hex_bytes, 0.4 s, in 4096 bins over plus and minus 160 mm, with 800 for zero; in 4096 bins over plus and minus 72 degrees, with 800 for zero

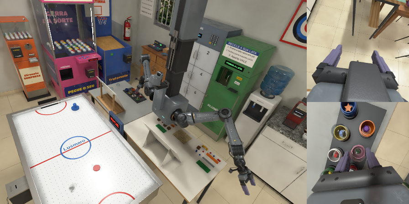R -48 1256 1902, -32 94 11, 33 0 94, 48. L 814 1111 611, 48 71 -52, -74 0 -68, 94. Base. Camera 1322, 8 60 80, 99 -13 0

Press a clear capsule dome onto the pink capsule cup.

7C67FE898800800800996800800800800800800000800800800
